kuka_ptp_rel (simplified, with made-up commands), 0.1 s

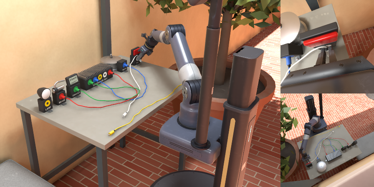R joints 38 63 41 28 51 -52, 683 -389 50, 57 1 -82, 1 -100 0, 13. Torso joints 396. Base. Camera -562 1315 886, 52 -72 -46, -81 -59 1

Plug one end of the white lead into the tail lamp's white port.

PTP_REL {A1 0.35, A2 -0.98, A3 1.74, A4 0.46, A5 -0.51, A6 -0.86}
GRIP(0.0)
